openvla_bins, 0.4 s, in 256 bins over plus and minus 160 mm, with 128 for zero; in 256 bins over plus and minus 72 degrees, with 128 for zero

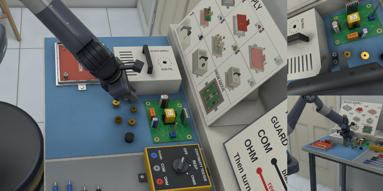R -32 -5 1130, 42 43 80, 22 81 -55, 20. Base. Camera 886, 13 -65 -74

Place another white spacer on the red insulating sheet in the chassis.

132 128 134 129 128 127 47 128 128 128
